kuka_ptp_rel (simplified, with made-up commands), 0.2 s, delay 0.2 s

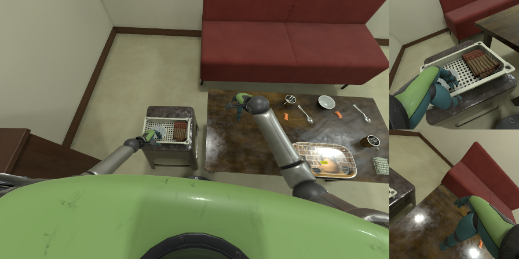R joints 14 21 -29 96 11 -63 23, 536 -154 254, 0 0 -100, 99 16 0, 96, tips 15 -12 123, 23 106 124, 6 106 125, -10 40 66, -21 39 60. L joints -5 29 -26 69 46 -16 10, 390 264 36, -3 -34 -94, -100 -8 6, 27, tips 15 -26 124, 24 -68 126, 6 -68 125, -10 -40 66, -21 -39 60. Camera 108 7 927, 39 5 -92, 12 -99 0

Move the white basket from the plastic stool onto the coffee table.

L: PTP_REL {A1 1.61, A2 0.31, A3 -3.07, A4 -2.49, A5 3.35, A6 2.13, A7 -1.41}
